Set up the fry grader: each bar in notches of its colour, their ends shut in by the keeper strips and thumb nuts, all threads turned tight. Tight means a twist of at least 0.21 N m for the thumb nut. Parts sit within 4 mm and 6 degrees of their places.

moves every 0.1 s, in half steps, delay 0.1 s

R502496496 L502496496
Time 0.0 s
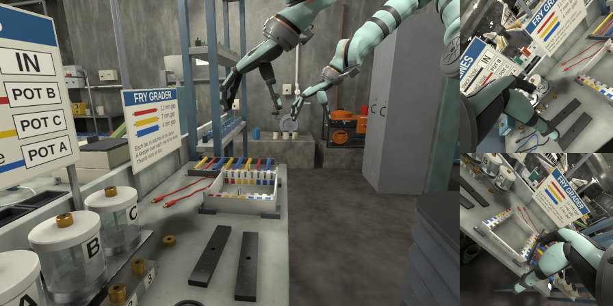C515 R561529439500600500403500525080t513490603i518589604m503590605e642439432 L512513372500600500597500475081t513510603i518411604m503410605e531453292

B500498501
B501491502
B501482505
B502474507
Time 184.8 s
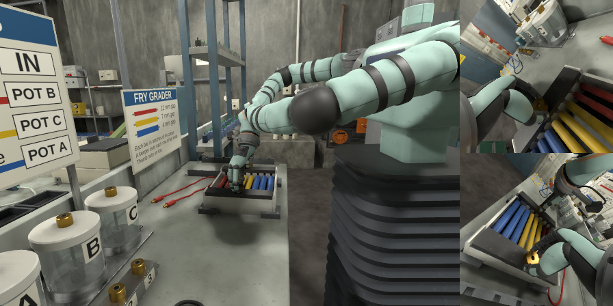C515 R515571463500600500455499410024t513520605i517556606m503556605e562495538 L505571413499600500541501591023t512480604i518445606m503445605e541515367

R503498501502446499500t499498500i500501500m499501500 L506496501500446500500t500501500i500499500m500499500
R503498501500416500500t499498500i500501500m500503500 L504498500500420500500t500502500i500498500m500498500
R506498501500398500500t500497500i500502499m500503500 L504498500501404502500t500503500i500498500m500498500
R506496501500390500500t500497500i500503499m501504500 L504496500501396502500i499497499m500497499
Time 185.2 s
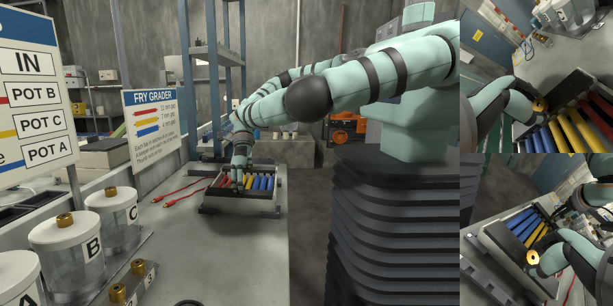C515 R515571463500600501493501400027t512518605i518559606m503557605e561501536 L505571413500600500505500600027t512481604i518442606m503442606e540509374

R503496498500386500500m500503500 L503494498500394500500t500501500
R502496496500384500500 L505494497500392500500
R502496499500384500500i500501500 L505496497503392501500
R502496499503384501500 L505496497503392501500i500498500m500498500
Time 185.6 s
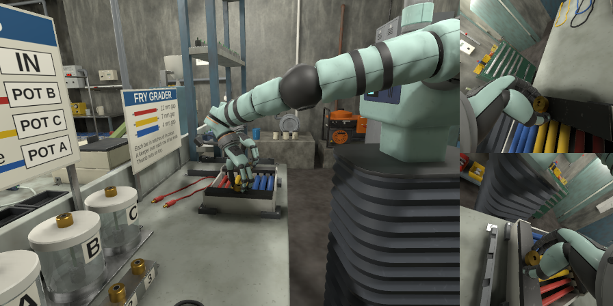C515 R516571464500600499571499430033t512516605i518562605m503561605e552507521 L505571413500600499430500571032t512483604i517439605m503439605e540505384

R502494499504384502500t501501500 L506496498500392500500e501526468
R500496500504384502500 L508498497500394500500i500499500m500499500e499540436
R500496500504384502500e482484438 L507498496500392500500e501534409
R500494500504388502500 L505496497500394500500
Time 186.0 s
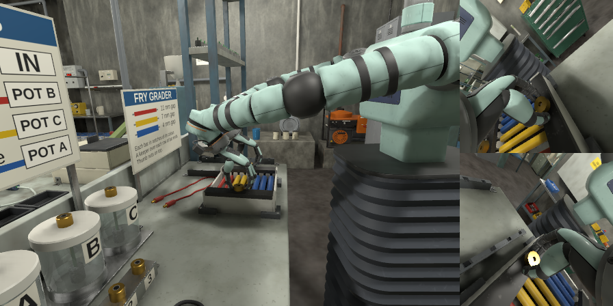C515 R516571464501600498600499500033t512516605i518562605m503562605e546507503 L505571414500600499400500506033t512483604i517437605m503438605e540510376

R502496499503424501500 L503496498502430499500
L503496498503474501500
R502496503501496502500
hold
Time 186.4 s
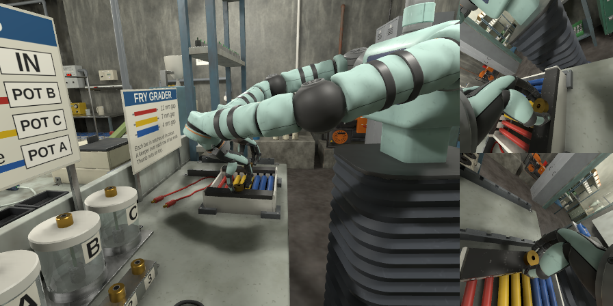C515 R515571463501600500578499562033t513516605i518562605m503562605e544505498 L506571413500600500416500446034t512484604i517437605m503438605e541513361

R502498503501500502500
L503496501
Rt500505500i500495500m501495500 Li500504500m500504500
R503498501t500506500 Li500505500m500505500
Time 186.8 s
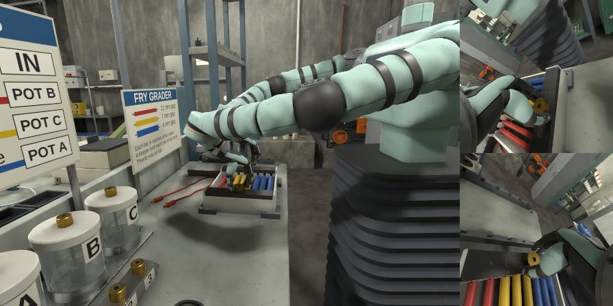C515 R515571464500600500578500562033t513516605i518562605m503562605e544505498 L506571413500600500416500446034t512484604i517437605m503438605e541513361

R504498502500502500500t500506500i500495500m500495500 L503498501500502500500i500505500m500505500
R504498502500506500500t500501500i500495500m500495500 L503498501500506500500i500505500m500505500
R503498501500510500500i500495500m500495500 L503496501500510500500i500505500m500505500
R503496501500514500500i500495500m500499500 L504496502500514500500i500505500m500505500
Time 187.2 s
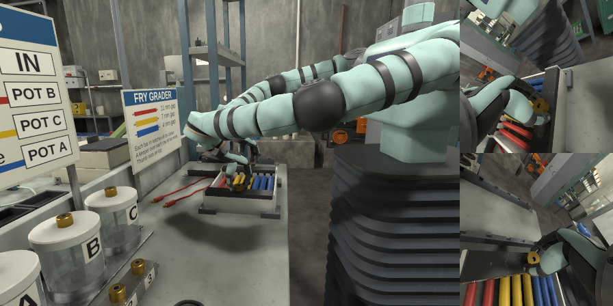C515 R515571464500600500579500561024t513520605i518557605m503557606e544505498 L505571413500600500415500448028t512484604i517443605m503443605e541513362

R503496501501532502500t500505499i500499499m500498499 L503498501500530500500i501500500m500505500
R503498501499570503500t501510498i499497499m500497499 L502498499499566503500m500505500
R503498501498600501500t501509498 L502496499499596503500t500496499i500503499m500500499
R503498501499610498500t501507499m500497499 L502496499498604501500t500494499i500506499m500501499
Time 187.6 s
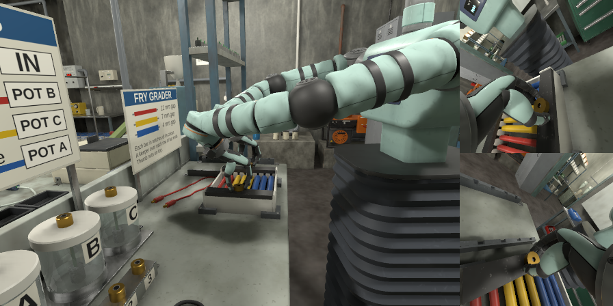C515 R515571464499600501594500534023t512520605i518555605m503556606e545505500 L506571413500600501403500475025t513484605i518444606m503448606e540512370

R504498500500612500500i500496499 L502496499498606501500t501494499
R503496498500612500500t501507499i500495499m500495498e527502578 L501496497498606501500i500507498e505492542
R501496497498614501500 L498496497498606501500t500495500i499508498m500502499e497482514
R501498497498614501500 L498496497498606501500t500496500e492478488
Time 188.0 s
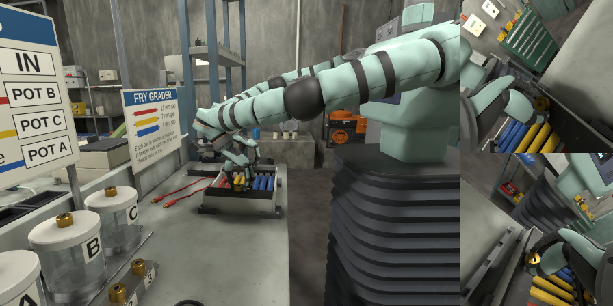C515 R516571464500600501588500452023t512521605i518555605m503557606e548505514 L505571413500600501415500553023t513480604i518443606m503447605e541510384

R499498498498614501500 L499496498498608501500m501504499e492484472
R499498498498612501500 L499498498500606500500
R500498500498606501500 L497498499500602500500
R498498501498594501500e526458540 L498498501501588502500m500504498
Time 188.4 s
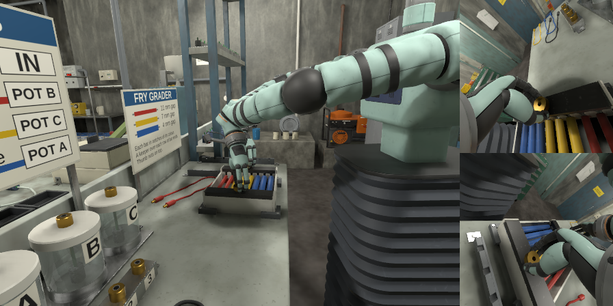C515 R516571463500600501519501402022t513521605i518556606m503556606e558503532 L505571413500600500481500598022t512479604i517443606m503446606e540508378

R497498502500584500500e505436516 L499498503503576501500
R498496501498564501500 L498496504501560502500
R501496502498530501500e496470498 L499496503501530502500
Rt497508498m501497499
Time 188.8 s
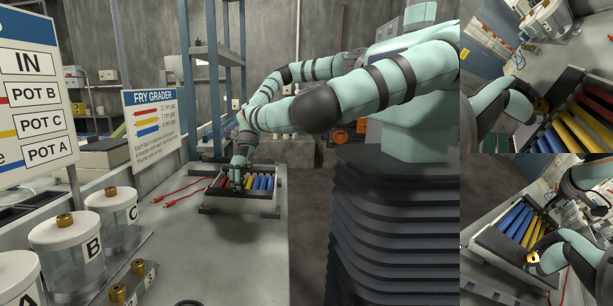C515 R516571463501600500458501409022t514521605i518556606m503556606e561492537 L505571413500600500539500592022t512480604i517444606m503447605e542516368

hold
hold
R501496502501494502500t499504499i500497499m500498499 L500496504501494502500t501498499i500504499m500502499
R501498502501482502500t500501500i500499500m499499500 L500496504501484502500t500499500i500501500m500501500
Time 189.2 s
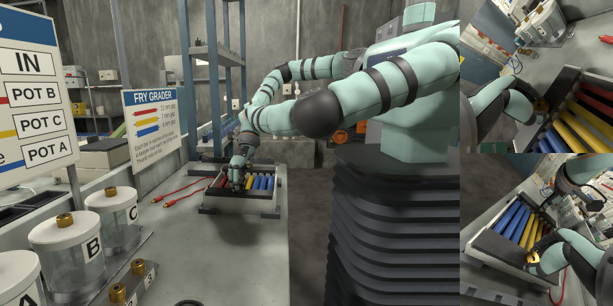C515 R516571463501600500455500411022t514521605i518556606m504556606e561491537 L505571413500600500542500591023t512480604i517444606m503446605e542517367

R500498504501452502500t500499500i500501500m499501500e502542499 L502496503503454501500t500501500i500499500m500499500
R502498503500422500500t500498500i500502500m500502500 L504498502502426499500t500502500i500498500m500499500
R504498502500404500500t499498500i500502500m500503500 L504498502500408500500t501502500i500498500m500498500
R506498501500392500500t500497500i500501500m500503500 L504496500501396502500t500503500i500497500m500498499
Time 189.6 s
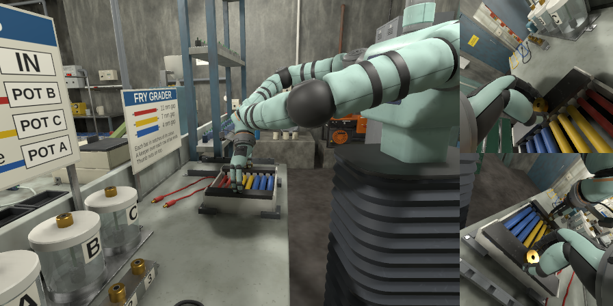C515 R515571463501600501487501401026t515519605i518559606m503557606e561498536 L505571413500600500512500599026t511482604i518442606m502444606e540511373

R504496500500386500500t499496499i500504499m500505499 L506494498501390502500t501503500i500494499m501494499
R506496498500384500500t499498500i499503499 L508494497501388502500t501501500
R504496500500384500500i499502499 L506496498501390502500i500498499
R503496501503384501500i499500500m501500500e456496402 L503496498500392500500m500499500
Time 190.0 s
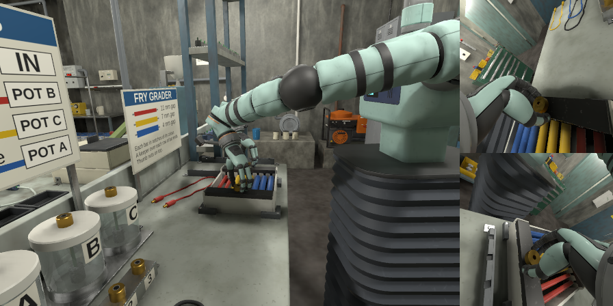C515 R516571464500600499567499425033t514516605i518562605m503562605e552506522 L505571413500600500435500576034t512484604i518437605m503438605e540505384

R502496499504384502500t499501500i500499500 L505496497502392499500i500502500m500501500e500518481
R502496499504384502500m500499500 L507498496501392502500t500499500e495532441
R502496499504384502500 L507498496500392500500e500536415
R500496500504384502500e489492453 L505496497500390500500e503530398
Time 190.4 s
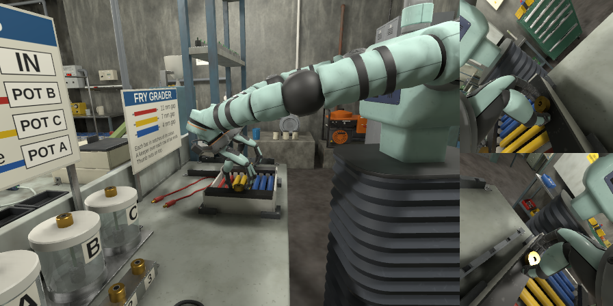C515 R515571464500600499600500504033t513516605i518563605m504562605e545505504 L505571414500600499400500503034t512484604i518438605m503438605e540509378

R501496502503412501500 L503496498501416502500
R503496501503458501500 L504496500503462501500
R502498503 L504496502
hold
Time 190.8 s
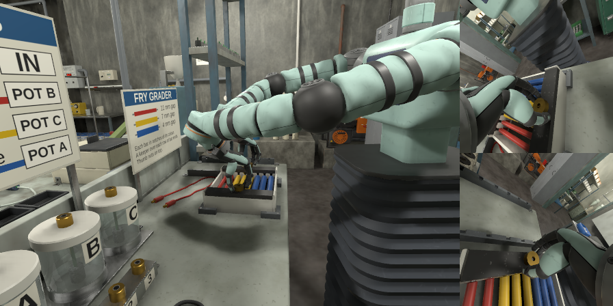C515 R515571464500600500578500562033t513516605i518562605m503562605e544504498 L506571413500600500416500446033t512483604i518438605m503438605e541513361

hold
hold
R503496498t500504499i500497500m500498500 L505498497t500498500i500502500m500503500
R503494498500502500500t500506499i500495500m500496500 L505498497501502502500t500495500i500504500m500505500
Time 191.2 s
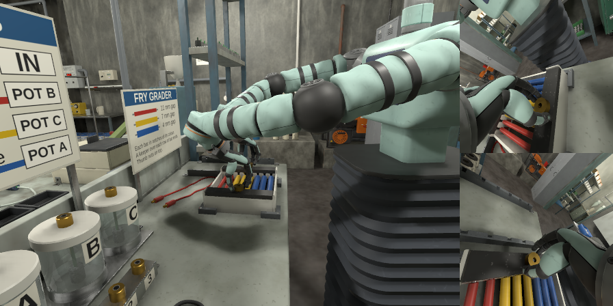C515 R515571464500600500578500562033t513516605i518562605m503562605e544504498 L505571414501600500416500446033t512483604i518438605m503438605e541513361

R504496500500504500500t500505500i500495500m500496500 L503498498501504502500t501500500i500504500m500505500
R503498501500508500500t500499500i500495500m500496500 L503496498500506500500t501501500i500504500m500505500
R503498501500512500500i500495500m500496500 L503496501498512501500i500504500m500505500
R504496502501522502500i500495500m500496500 L504496502498522501500i500504500m500505500
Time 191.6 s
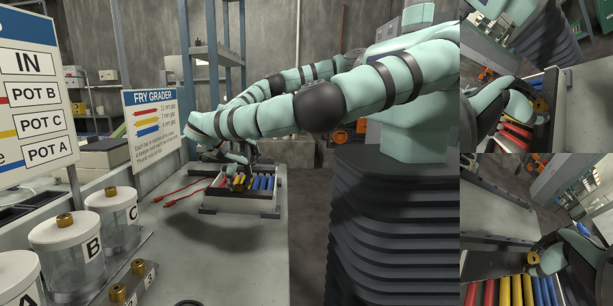C515 R515571464500600500580500560025t513519605i518557605m503558605e544504498 L506571413500600500414500449028t513483605i518442605m503443605e541513361

R504496502499558503500i500500499m500498500 L504496500500556500500i500505500m501500500
R504498500498594501500t500505499i500498499m500500499 L502498499500590500500i500505500m500498500
R502498499499610498500 L500498500498604501500t500495499i500502499m500502499
R502496499499612498500 L500496500498606501500t500492499i500504498m500504499
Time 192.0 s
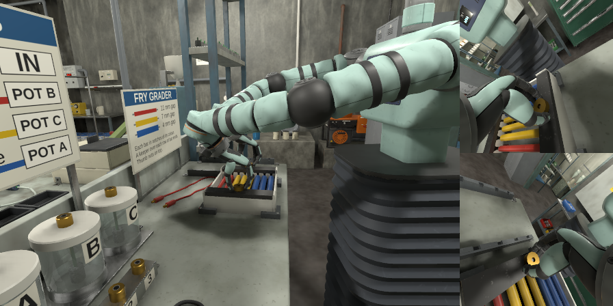C515 R516571464499600500598501521025t513518604i518556605m503557605e545503501 L506571413500600501401500488026t513484604i518445606m504445606e540512374

R503496498500612500500i499496500m500498500e524500575 L501496497498606501500e506490546
R503496498500612500500t501504500i499495499 L501496497498608501500i500506498m500503499e502482518
R501496497498614501500m500497500 L501494497500608500500e495478496
R501498497499614503500t501505499i500494498m500496499 L500496496500608500500e492482477
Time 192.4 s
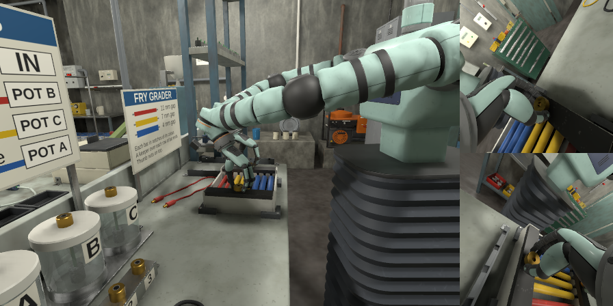C515 R516571464501600501579500439024t512520604i518556606m503558605e549503517 L505571413500600500423500564022t513480604i518444605m503446605e541509383

R499498498498612501500 L499498498500606500500
R499498498498608501500 L500496500500604500500
R499498498498594501500e526458540 L500496500501590502500
R497498499499578503500 L498498501501574502500
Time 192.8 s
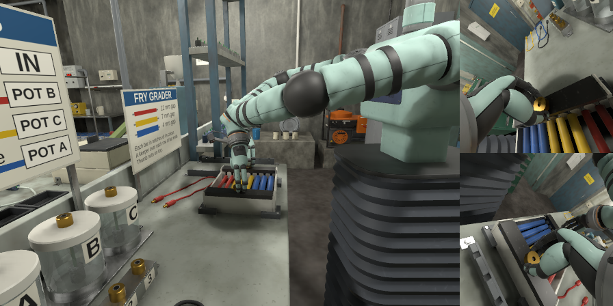C515 R516571463501600501505501400023t513521604i519556605m503557605e559500534 L505571413501600500494500600022t513480604i518444605m503447605e540509375

R498498501501570502500e492430495 L499498503500566500500
R500496500498546501500 L501496502500544500500
L499496503501516502500t501496499
hold
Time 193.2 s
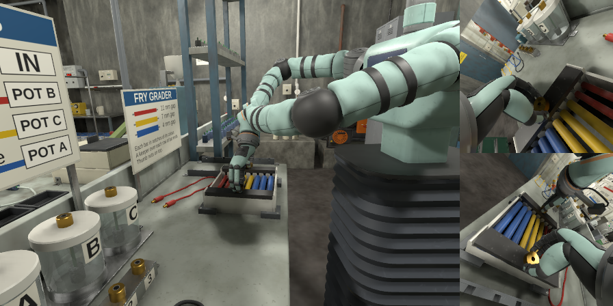C515 R515571463501600500456500410023t514520604i519555605m503556605e559487535 L505571413501600500541500591022t513480604i518444605m503447605e542517367

R502496503t499506499i499495499m500499500
Rt499505499i499496499 Li499505499
R501498502501494502500t500502500i500498500m500499500 L501496502500494500500t501498500i500502500m500501500
R501498502503488501500t500499500i500500499m500500499 L501496502500488500500t500501500i500499500m500499500
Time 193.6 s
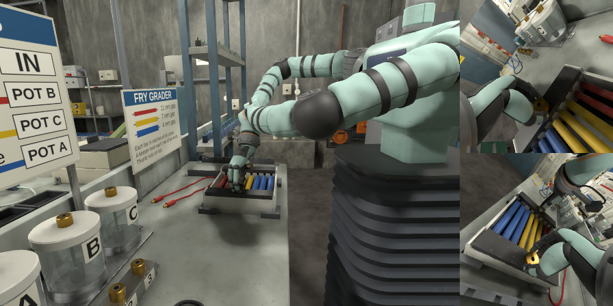C515 R515571463501600499455500411024t514520604i518556605m503556605e559487535 L505571413500600500542500591023t512480604i518444605m503446605e542517367

R502498503503462501500t500499500i500501500m500501500e507542507 L502496503501464502500t500501500
R502498503503430501500t500498500i500501500m500502500 L503498501503432501500t500502500i500498500m500498500
R504498502500410500500t500497500i500501500m500503500 L504498500502414499500t500503500i500498500m500498500
R506498501499396498500t500498500i500501500 L504496500500404500500t500503500i500497500m500497500
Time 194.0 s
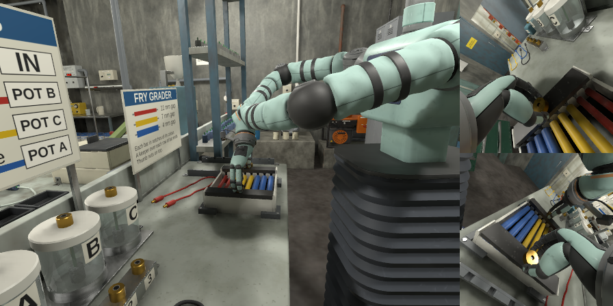C515 R515571463500600501474501403026t514519604i519558605m503557605e560495536 L505571413500600500522500597026t512482604i518443605m503444606e540512372

R506496498499388498500t500499500i500500499 L503494498500396500500t500502500i500497500m500498499
R506496498500384500500e451518417 L504494495500392500500t501500500
R504496500501384502500 L507496496500390500500m500496500
R502496499501384502500i500502500m500502500 L505496497501392502500
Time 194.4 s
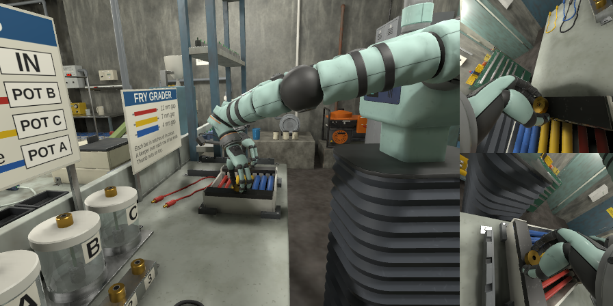C515 R516571464500600500561500421030t514517604i519559605m503560605e553503523 L505571413500600500440500580032t512484604i518439605m503441605e540506383

R502496499503384501500t499500500 L505496497501392502500m501498500
R502496499504384502500i499502500e472494413 L506498498500392500500e498528453
R503496501504384502500 L506498498502392499500e502544425
R501496502504384502500 L505498497502392499500
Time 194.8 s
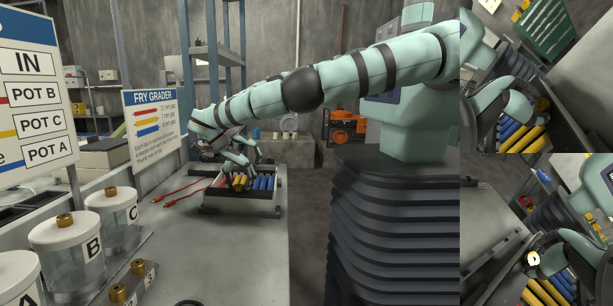C515 R515571464500600499600500497032t513516604i519561605m503562605e545504505 L505571413499600500400499509033t512484604i518438605m503438605e540508379

R500494500504398502500e493492464 L505496497500406500500
R503496501504442502500 L503496498501448502500
L504496500501484502500
L504498502
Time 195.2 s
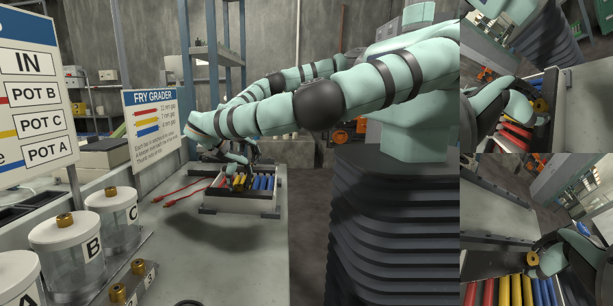C515 R515570464500600500579500562032t513516604i518561605m503562605e544502498 L505571413500600500415500447033t512484604i518438605m504438605e541512361

hold
hold
R502496499t500501500m500499500 L503496501502502499500i500501500m500501500
R501496497500502500500t500505500i500497500m500495500 L504496500502504499500i500505500m500505500
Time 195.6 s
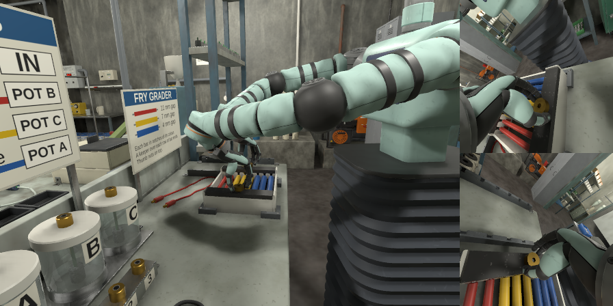C515 R515571464500600500578500562032t513516604i518561605m503562605e544502498 L505571413500600500416500446033t512484604i518438605m504438605e541513361

R502498499499504498500 L504496500500506500500
R503498501500508500500i500497500m500495500 L503496501500506500500i500505500m500505500
R501496502500512500500t500504500i500497500m500495500 L504496502500512500500i500506500m500505500
R501496502500522500500t500499500i500497500m501500500 L504496502500522500500i500505500m500505500
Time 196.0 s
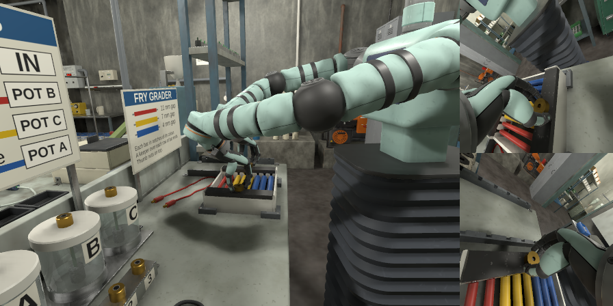C515 R515571464500600500580500559025t513520604i518559605m503558605e544503497 L506571413500600501414501449028t512484604i518443605m504443605e541513362

R504498502500558500500i500497500 L502498499498556501500i500506500m500505500
R506498501500594500500t500501500i500501500m500498499 L502498499499590503500i500501499m500505500
R503498501500610500500t500506499i500499500m500496499 L502498499498604501500t500497500i499504499m500500499
R502498499500612500500t500508499i500498500 L499496498498606501500t501493499i499507498m500501499
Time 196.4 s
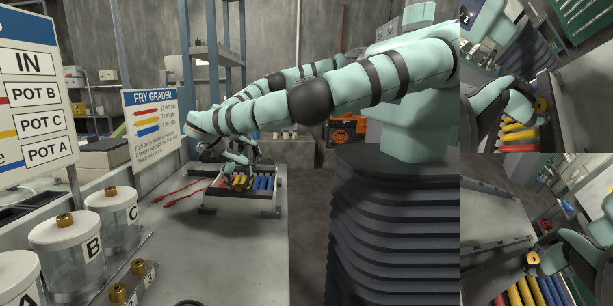C515 R515571464500600500598500520026t513519604i518557605m504558606e544502500 L506571413500600501401500488025t512484604i518446606m504448606e540511374

R503498498500612500500e528518580 L498496497498606501500
R502496496498612501500i499497499m500495499 L500496496498606501500e498486516
R502496496498612501500t501506499i499497499 L498496497498608501500e493476493
R501498497498612501500 L498496497500608500500t500497500m500503499e492482477
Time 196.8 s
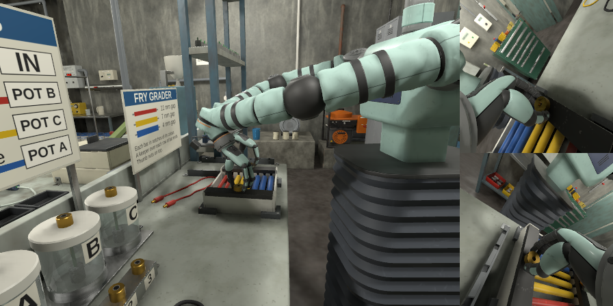C515 R516571464500600501579500439023t512522604i518557605m504558606e550505517 L506571413500600500423500564023t513480604i518443606m503447605e541509384

R498498497498614501500 L499498498500606500500t499497500e494494461
R498498497498612501500 L497498499501604502500e494506454
R499498498498596501500 L498498501501592502500
R500498500498582501500 L497498502500578500500
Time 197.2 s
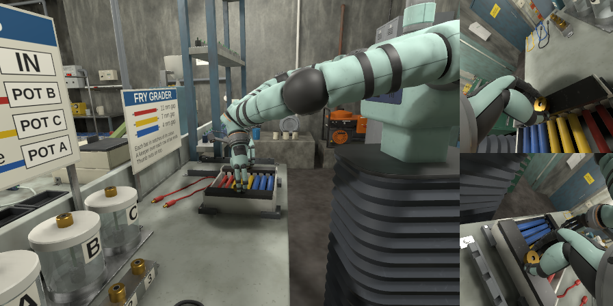C515 R516571463500600501515501401023t512521605i518558605m503557606e559501534 L506571413501600499484501599023t513480604i517443606m503447605e539507376

R502496499498570501500 L498498504500568500500m501502499
R503496498498542501500t505507499i500495499m500498499e496462498 L502496503501542502500m501504498
Rt506506499m500499500
R508496497i500496499m500499499
